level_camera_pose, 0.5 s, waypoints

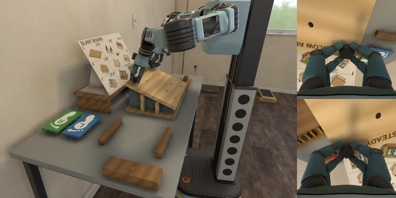R 28 313 1204, -33 94 11, -63 -13 -77, 14, tips 19 -15 130, 19 15 130, -19 13 129, -19 -15 130. L -65 314 929, -33 94 11, -16 6 -99, 13, tips 19 14 130, 19 -15 130, -19 -14 130, -19 16 130. Base. Camera 499, 0 42 91, 100 0 0
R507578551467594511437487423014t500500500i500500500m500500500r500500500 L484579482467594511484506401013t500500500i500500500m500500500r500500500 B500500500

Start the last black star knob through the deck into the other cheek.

R507579551468594511426482436000t499511496i502479490m502484493r502521490 L484580482468594511468500405000t499493498i502514494m502512495r502486494
